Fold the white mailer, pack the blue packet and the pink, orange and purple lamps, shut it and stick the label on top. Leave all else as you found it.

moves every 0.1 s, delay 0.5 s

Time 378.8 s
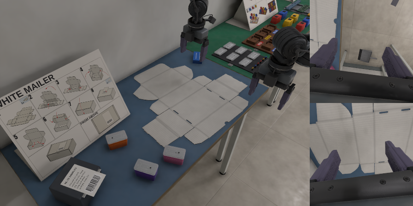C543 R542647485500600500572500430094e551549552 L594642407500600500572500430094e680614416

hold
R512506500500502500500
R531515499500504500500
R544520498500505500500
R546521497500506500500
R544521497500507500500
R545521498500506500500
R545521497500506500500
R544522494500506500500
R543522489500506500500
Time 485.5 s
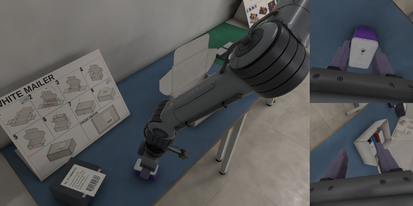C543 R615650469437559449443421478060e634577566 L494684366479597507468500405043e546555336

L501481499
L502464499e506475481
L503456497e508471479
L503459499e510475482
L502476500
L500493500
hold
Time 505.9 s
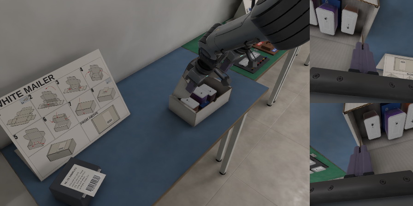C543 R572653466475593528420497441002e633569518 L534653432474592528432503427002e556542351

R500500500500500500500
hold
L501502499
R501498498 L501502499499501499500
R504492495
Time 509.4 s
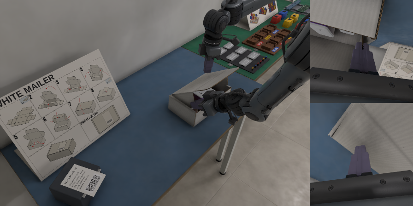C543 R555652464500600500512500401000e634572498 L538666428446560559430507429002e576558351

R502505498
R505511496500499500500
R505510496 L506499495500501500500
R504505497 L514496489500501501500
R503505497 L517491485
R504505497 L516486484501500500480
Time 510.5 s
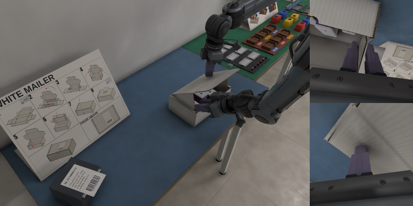C543 R557656462500600500512500401000e634572498 L544663423446560559430506429020e577557346

R497491504500491500500 L524465513493502497500e494483486
R493486509500487500500 L523465521493501496500e494488492
R490485512500485500500 L521466524493501496500e494493497
R486491515498484499500 L518470530494502496500e493500506
R483500518497484498500 L513475537495501497500e491508516
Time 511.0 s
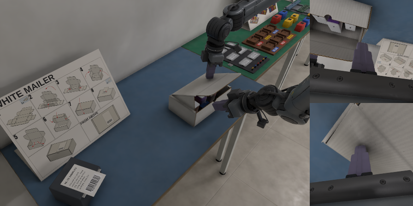C543 R558658461500600500513500401000e634572498 L555650410449565556429505430000e576546329

R479509521496483497500 L509480542496501498500e490513524
R479516523496483497500 L507483545497501498500e490515529
R478523523495483498500 L505484545497501498500e491515531
R479530523495483498500 L506484543497501498500e493514532
R486521516497489498500 L504489529
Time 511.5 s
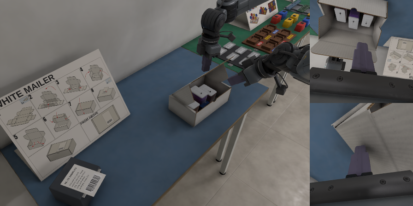C543 R553652467501600498539498408000e632571500 L567631423456576548427501432000e573540326

R495507506 L501496511499500499500
hold
hold
hold
hold
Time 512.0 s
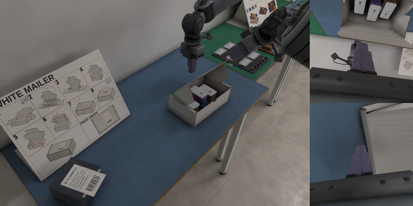C543 R541664480508599491566488426000e612566502 L570622447460580544426500433000e568548342

R503515494 L499509498502500502500
R506527490 L498516498504499503500
R507522491 L498514500503499502500
R505512494 L497510504
R504505497 L495507505
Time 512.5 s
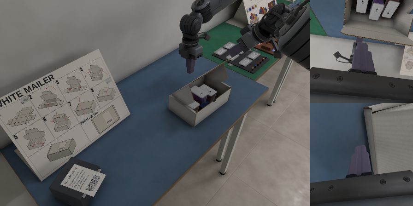C543 R541665480508599491567487427000e609564502 L570621448460581544426500433000e568549344

R502501497 L497506502
R502500498 L500507499
L503508497e499501502
R501501499 L505511495
R501500498 L505514495
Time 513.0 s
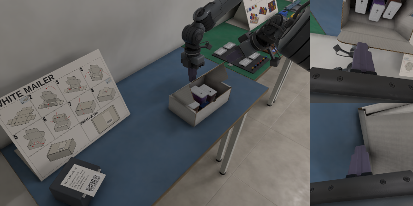C543 R543674476509599491567487426000e604563499 L569628449457578546427500432000e569551345

R502500497 L505519495
L506523494
L505524495
R503500496 L503525497
R502500497 L501525500e505506509
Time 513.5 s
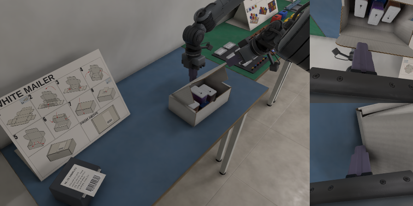C543 R544675476508599491566488426000e605563499 L570632447457578546427500432000e569552346

R502500498 L500525501e504506511
R500498500 L499526502e506508511
R499495500 L497526503e506508511
R498486501 L495522505
R499478500 L495518505
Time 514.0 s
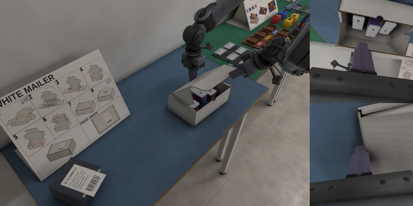C543 R544675476508599492566489426000e606563499 L574644443457578546427500432000e574555346

R505475496 L496514505498500498500
R511476489 L496511504495500496500
R516485483 L496509504493500494500
R517494482 L495507505492500492500
R511499488 L496503504494500495500
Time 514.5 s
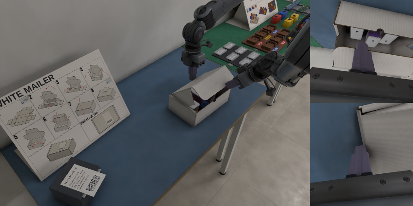C543 R543670476508599491567488426000e607564500 L573657444457578546426500432000e577559352

hold
L499500501
hold
R501501499 L499501502499500499500
R503502497500498500500 L496504505494499494500
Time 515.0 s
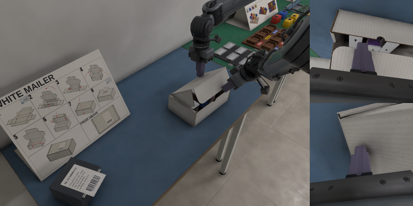C543 R550662468508599491567488426000e619569500 L571662446465586538427500432000e576560355

R504504496499497500500 L494507508490499490500e498503515
R505504495499498500500 L493507508488499488500
R505504495 L495506505487499488500
R505505495 L498508501488500489500
R506507494 L501509500489500490500
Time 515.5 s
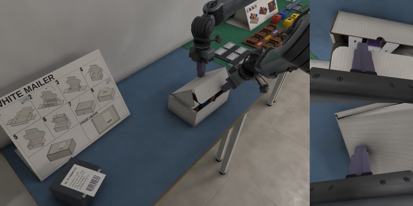C543 R551662468508599491567488427000e620569499 L571663446467588535427500432000e576560356

R506507494 L502508497491500492500
R505506495 L505505496494500493500
R505506495 L507502493496500496500
R505506496 L508498492
R505507496500500500500 L511495488
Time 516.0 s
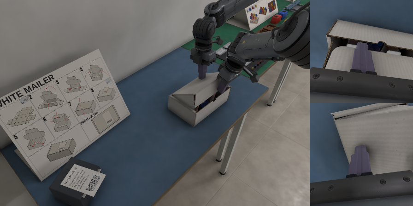C543 R552663467508599491569488428000e621569499 L569667449487598514427500431000e578563366

R505509496501500501500 L514492484
R506511496502500502500 L517488483e501498477
R505511496503500502500 L516485484e501497478
R504511497503500502500 L512484487
R504511498503500502500 L509485490
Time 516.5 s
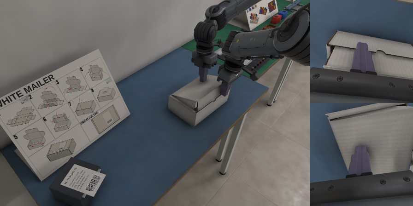C543 R553666465508599491569488428000e620569499 L572668445495600505428500431000e580564371

R503508499502500502500 L505491495
hold
L500500499
hold
hold
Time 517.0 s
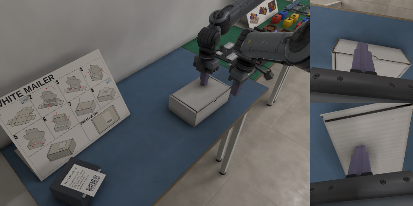C543 R554670464503600496569495428000e620569500 L579661437495600505428500431000e582563359

hold
L502500499
hold
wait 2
R505483502 L488496489505494501540
R507464508 L476493479509488503500
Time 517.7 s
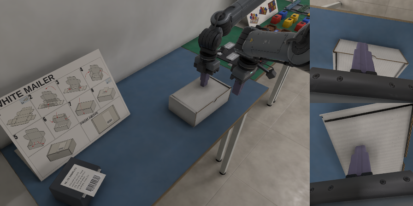C543 R554671464502600498569497428000e621569500 L580659437495600505428500431000e582563357

R509463522500501504500 L470492475510486504500
R514473539501503508500 L470491478511486504500
R519479546501503508500 L472491478511486504500e499481465
R518480544501502508500 L471492476511486504500e500481468
R517480544501502509500 L469492476511486504500
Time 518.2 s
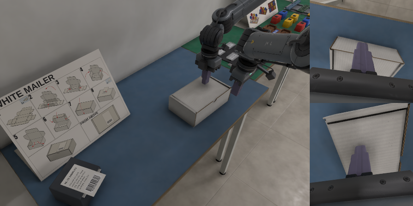C543 R556665465502600497569497428000e623570501 L577658433493599510432502427000e582562354

R517481545501503509500 L471492477511487504500
R518481546501503508500 L472492477511487504500
R516482542501502508500 L471492476510486504500
R510489525501501505500 L470492477510486504500
R503496508 L471492477511486504500
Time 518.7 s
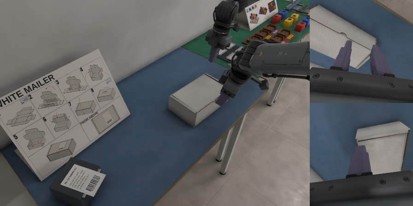C543 R564651485488599499566507425000e646570517 L560653420481595526454515413040e581552333

L470491475511486504500
L471492476510486504500
L471492478510486504500e503492492
L470491477511486504500
L471491477511486504500
